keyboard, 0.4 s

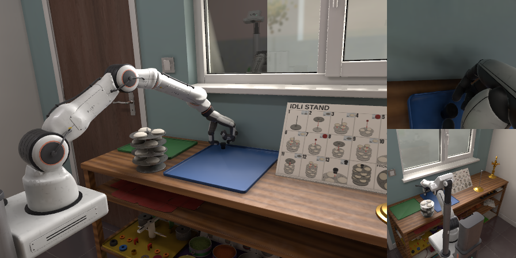R 123 467 1429, 0 100 0, 96 0 26, 23, tips 24 36 154, 24 98 156, 9 62 105, -14 57 94, -30 55 85. Base. Camera 1312, -1 25 97, 100 6 0

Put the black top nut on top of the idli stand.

> f2 x3 thumb 0 3 0 index 0 -3 0
